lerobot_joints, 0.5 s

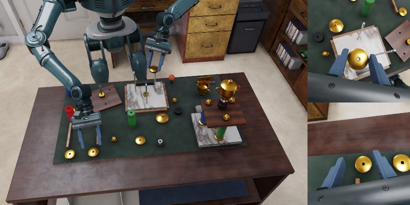R joints 74 30 -93 59 -132 43 54, 717 -248 80, 67 -6 -74, -7 -100 2, 56. L joints 109 44 -118 117 -105 42 38, 481 95 194, 41 -38 -83, -68 -74 0, 41. Torso joints 408. Base. Camera 1287 -169 925, -62 20 -76, 31 95 -1
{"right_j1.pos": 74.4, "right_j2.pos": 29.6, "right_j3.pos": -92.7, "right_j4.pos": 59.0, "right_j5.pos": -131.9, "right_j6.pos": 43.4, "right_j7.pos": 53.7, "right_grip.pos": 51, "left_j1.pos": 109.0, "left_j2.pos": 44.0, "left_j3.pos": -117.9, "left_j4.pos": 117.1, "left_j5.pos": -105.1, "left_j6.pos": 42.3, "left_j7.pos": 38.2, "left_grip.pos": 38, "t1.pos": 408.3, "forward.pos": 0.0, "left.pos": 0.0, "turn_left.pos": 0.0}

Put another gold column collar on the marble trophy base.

{"right_j1.pos": 74.5, "right_j2.pos": 29.6, "right_j3.pos": -92.7, "right_j4.pos": 59.1, "right_j5.pos": -131.9, "right_j6.pos": 43.5, "right_j7.pos": 53.7, "right_grip.pos": 51, "left_j1.pos": 108.2, "left_j2.pos": 45.7, "left_j3.pos": -119.2, "left_j4.pos": 118.9, "left_j5.pos": -108.1, "left_j6.pos": 41.5, "left_j7.pos": 39.5, "left_grip.pos": 29, "t1.pos": 407.3, "forward.pos": -0.1, "left.pos": 0.1, "turn_left.pos": 0.0}
